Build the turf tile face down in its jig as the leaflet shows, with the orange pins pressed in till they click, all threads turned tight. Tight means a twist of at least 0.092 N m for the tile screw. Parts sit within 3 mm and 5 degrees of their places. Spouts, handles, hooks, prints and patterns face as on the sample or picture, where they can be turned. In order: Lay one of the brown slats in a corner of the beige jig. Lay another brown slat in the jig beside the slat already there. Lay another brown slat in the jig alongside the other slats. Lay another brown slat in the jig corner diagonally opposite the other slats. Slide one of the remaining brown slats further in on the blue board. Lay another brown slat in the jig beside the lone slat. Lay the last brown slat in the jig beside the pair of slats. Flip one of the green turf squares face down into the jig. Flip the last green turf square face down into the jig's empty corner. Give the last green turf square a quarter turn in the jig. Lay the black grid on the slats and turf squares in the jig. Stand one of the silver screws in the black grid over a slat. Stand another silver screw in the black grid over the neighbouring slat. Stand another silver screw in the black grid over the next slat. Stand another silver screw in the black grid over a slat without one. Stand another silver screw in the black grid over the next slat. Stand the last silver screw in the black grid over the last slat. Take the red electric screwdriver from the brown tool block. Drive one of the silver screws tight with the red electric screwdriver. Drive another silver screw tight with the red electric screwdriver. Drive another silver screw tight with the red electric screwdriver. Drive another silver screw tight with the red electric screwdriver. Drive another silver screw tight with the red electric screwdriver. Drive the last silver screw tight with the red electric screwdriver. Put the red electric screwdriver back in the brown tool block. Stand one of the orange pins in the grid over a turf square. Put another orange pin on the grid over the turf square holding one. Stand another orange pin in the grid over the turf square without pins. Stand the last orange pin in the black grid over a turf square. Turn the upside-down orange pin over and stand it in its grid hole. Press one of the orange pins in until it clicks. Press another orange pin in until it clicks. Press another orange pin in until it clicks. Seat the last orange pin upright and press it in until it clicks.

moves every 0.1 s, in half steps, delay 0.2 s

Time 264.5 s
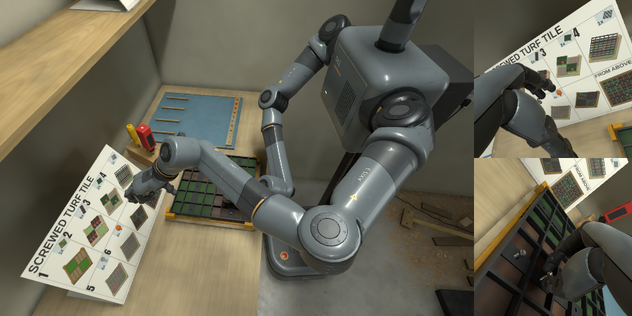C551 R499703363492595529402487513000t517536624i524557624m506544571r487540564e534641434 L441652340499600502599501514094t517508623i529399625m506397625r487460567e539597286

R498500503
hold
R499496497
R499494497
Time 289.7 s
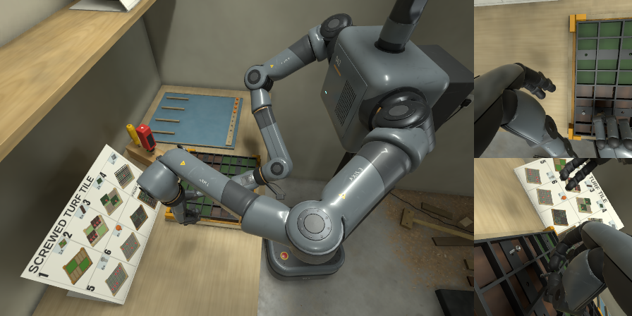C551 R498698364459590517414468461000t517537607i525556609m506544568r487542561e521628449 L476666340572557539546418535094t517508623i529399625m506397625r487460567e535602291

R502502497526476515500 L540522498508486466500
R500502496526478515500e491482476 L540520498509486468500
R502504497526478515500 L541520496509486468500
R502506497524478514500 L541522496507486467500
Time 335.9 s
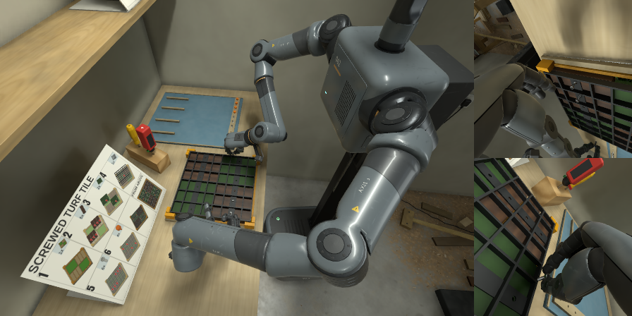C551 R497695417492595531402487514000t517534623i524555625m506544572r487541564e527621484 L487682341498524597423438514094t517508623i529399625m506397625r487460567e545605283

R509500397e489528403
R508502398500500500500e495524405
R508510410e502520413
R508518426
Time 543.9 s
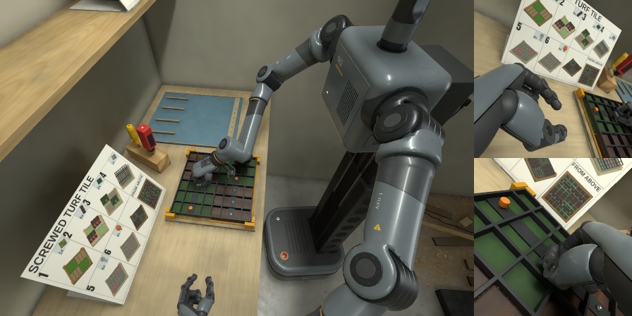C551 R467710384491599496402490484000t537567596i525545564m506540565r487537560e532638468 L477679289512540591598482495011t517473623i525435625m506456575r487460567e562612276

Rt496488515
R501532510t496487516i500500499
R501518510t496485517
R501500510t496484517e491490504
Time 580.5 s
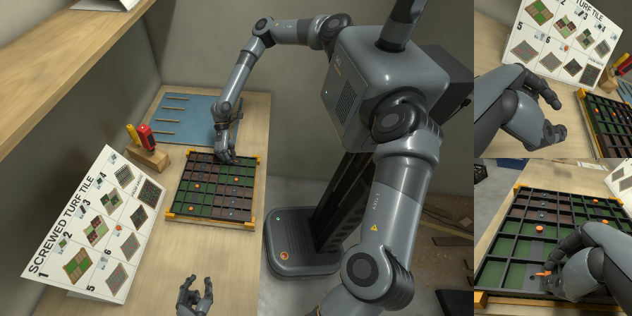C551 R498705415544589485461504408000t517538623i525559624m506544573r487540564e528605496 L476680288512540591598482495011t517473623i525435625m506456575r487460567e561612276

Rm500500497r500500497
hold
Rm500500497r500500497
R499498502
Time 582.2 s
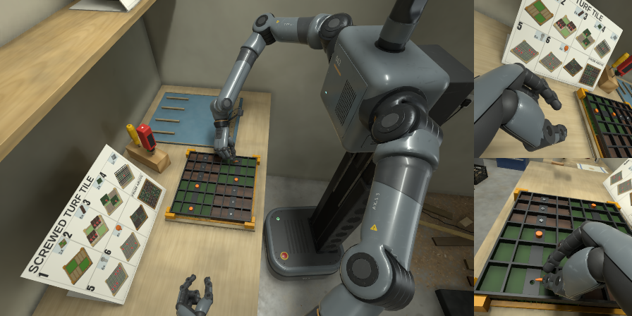C551 R498701415544589485461504408000t517540623i524557625m506543573r487540565e529602498 L476680288512540591598482495011t517473623i525435625m506456575r487460567e562612276

Rt500505498i499493497m500500499r500501499e498498499
Rt500509497i499490496m500500497r500500497
Rt500508498i499492497
Rt501505499i500496499r500500498
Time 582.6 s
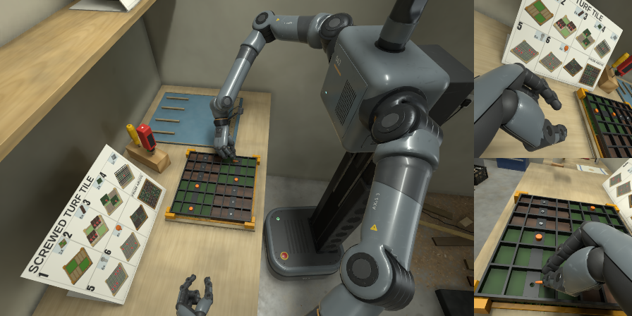C551 R498700415544589485461504408000t517541624i524553625m506544575r487540567e528600498 L476680288512540591598482495011t517473623i525435625m506456575r487460567e562612276

Rt501500499i500499499r500501500
Rt501494500i500505500m500500502r500500502
Rt501490500i501508500m500500503r500500503
hold
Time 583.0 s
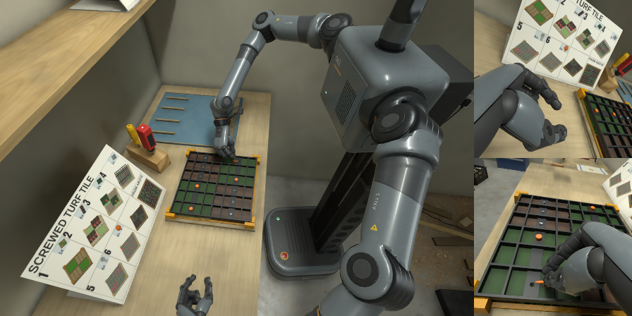C551 R498699415544589485461504408000t516542623i524553625m506544572r487540564e528600498 L476680288512540591598482495011t517473623i525435625m506456575r487460567e562612276

R502500501
hold
hold
R500500500
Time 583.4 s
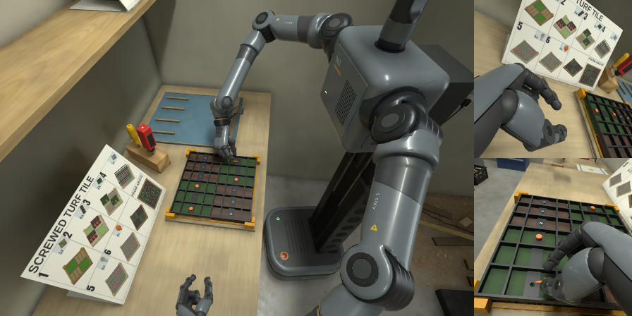C551 R498700415544589485461504408003t517533624i525560625m506544575r487540567e528600498 L476680288512540591598482495011t517473623i525435625m506456575r487460567e562612276

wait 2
R500502500502498501500t500501500i500498500
R499504497503496499500
R499506497504494500500
R499508497504492500500t500501500
R499510497504490500500
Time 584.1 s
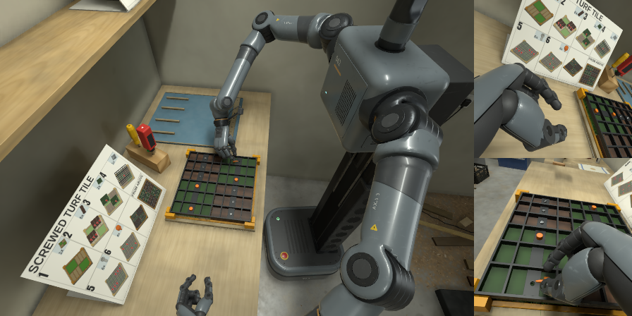C551 R498700415544589487463505407002t517533624i525559625m506544575r487540567e528600497 L476680288512540591598482495011t517473623i525435625m506456575r487460567e562612276

R499508497505492499500
R499506497504494500500
R501506498504494500500
hold
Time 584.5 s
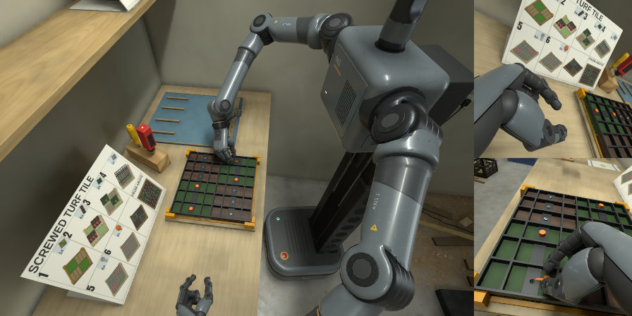C551 R498702415545589493468508405001t517534624i525559625m506544575r487540567e526601494 L476680288512540591598482495011t517473623i525435625m506456575r487460567e562612276

hold
hold
R500502500
R500504500500502500500
R499504502
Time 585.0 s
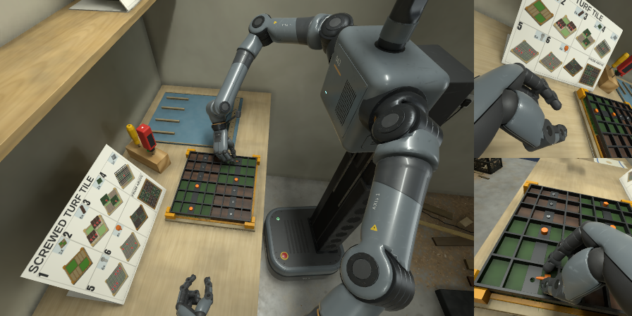C551 R498703415545589496471510405001t517534624i525559625m506544575r487540567e525601493 L476680288512540591598482495011t517473623i525435625m506456575r487460567e562612276

R499504502500504500500
R500506500
R500508500499504502500
R499508502497504501500
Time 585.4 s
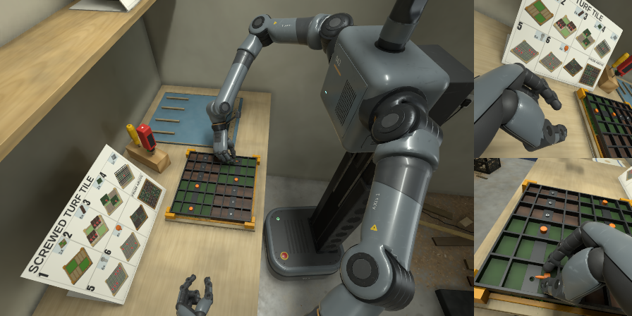C551 R497704415545589495469510405001t517534624i525559625m506544575r487540567e525602493 L476680288512540591598482495011t517473623i525435625m506456575r487460567e562612276

R501508503498504499500
R502506501500504500500
R500504500500504500500
R500506500
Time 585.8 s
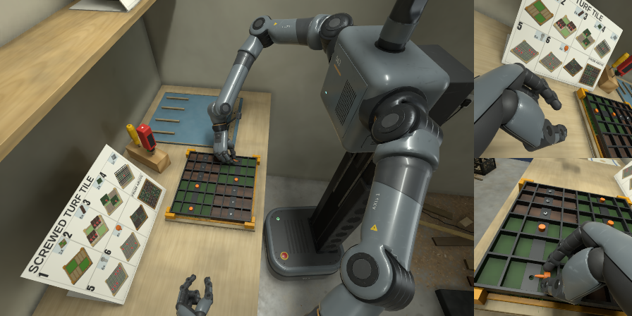C551 R497705415545589493467509406001t517534624i525559625m506544575r487540567e525603494 L476680288512540591598482495011t517473623i525435625m506456575r487460567e562612276

R500506500500502500500i500501500
hold
hold
Rt500504499i500497499m500500499r500500499
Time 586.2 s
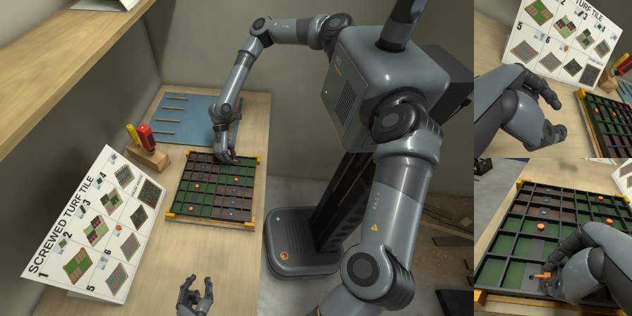C551 R497706415545589491465509407001t517533624i524557625m506544575r487540567e526603494 L476680288512540591598482495011t517473623i525435625m506456575r487460567e562612276

R500506500t501506498i500495498m500500497r500500497
Ri500495499
Ri500496499m500500497r500500497
Rt500506499m500500497r500500497
Rm500500497r500500497
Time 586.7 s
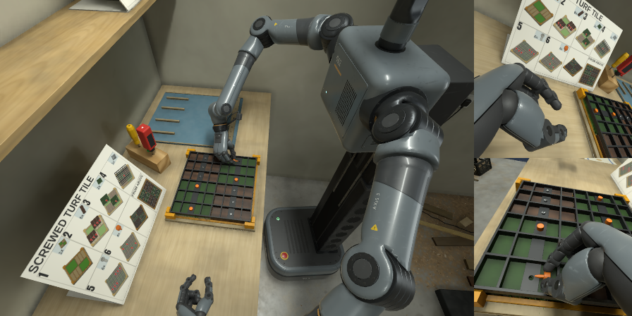C551 R497706415545589491464509407000t517534623i524557624m506544572r487540564e526603494 L476680288512540591598482495011t517473623i525435625m506456575r487460567e561612276

hold
Rm500500497r500501498
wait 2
R502504501
R502502501
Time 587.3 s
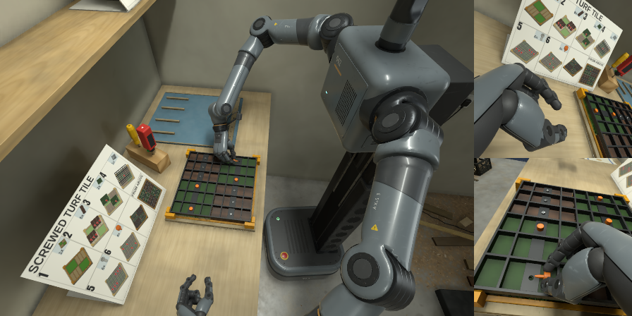C551 R497706415545589491464509407000t517534624i524557624m506544568r487541560e526603494 L476680288512540591598482495011t517473623i525435625m506456575r487460567e562612276

R501500503
R502498501
R500496500
R500496500
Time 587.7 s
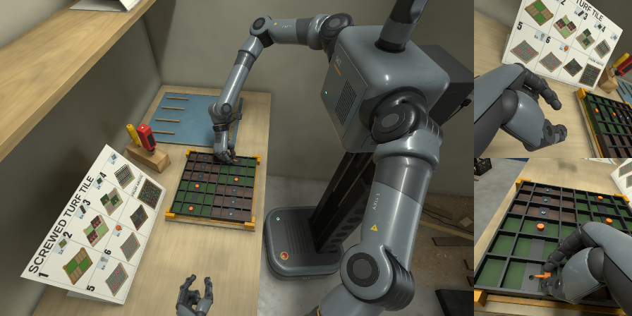C551 R497706415545589491464509407000t516534624i524557625m506544567r487541560e526603494 L476680288512540591598482495011t517473623i525435625m506456575r487460567e562612276

R500494500
Ri500495499
R500496500i500497499
Rt501501500i500499500m500500501
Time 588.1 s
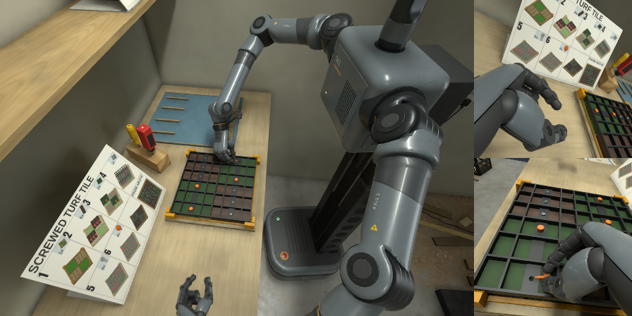C551 R497705415545589491464509407000t516537623i524555624m506544567r487541560e526602494 L476680288512540591598482495011t517473623i525435625m506456575r487460567e562612276

R500498500t501501500i500499500r500500501
hold
Rt500501500m500500501
Rt500502500
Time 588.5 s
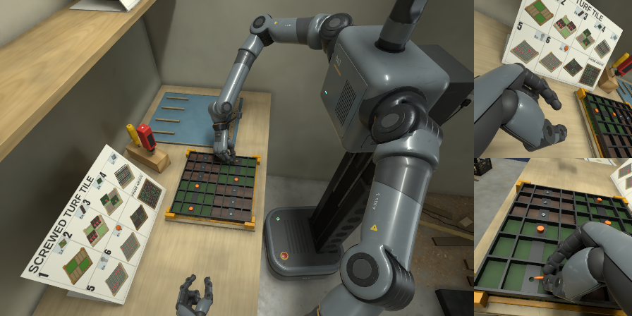C551 R497704415545589492464509407000t517538623i524553624m506544568r487541560e526602494 L476680288512540591598482495011t517473623i525435625m506456575r487460567e562612276

Rt500501500m500500501r500500501
Rt500498500i500502500m500500503r500499503
Rt500495501i501505501m500500505r500499505
Ri501506501m500500506r500499505
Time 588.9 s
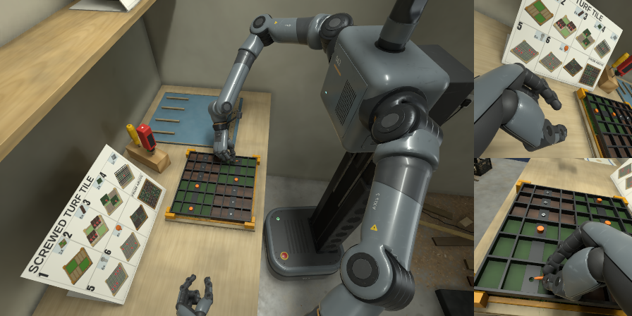C551 R497704415545589492464509407000t517539623i524553624m506544569r487541561e526602494 L476680288512540591598482495011t517473623i525435625m506456575r487460567e562612276

hold
hold
hold
hold
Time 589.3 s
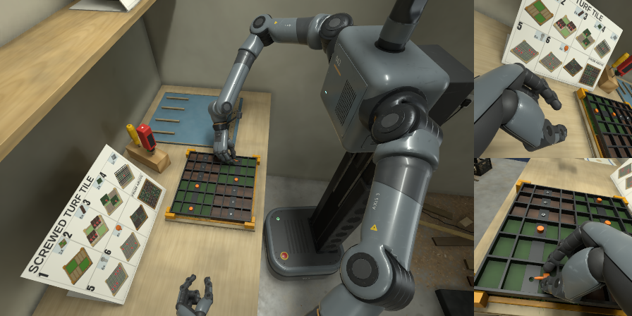C551 R497704415545589492464509407000t517534624i525559625m506544575r487540567e526602494 L476680288512540591598482495011t517473623i525435625m506456575r487460567e562612276

R502502501
R502504501500498500500
R500504500
R500504500500498500500
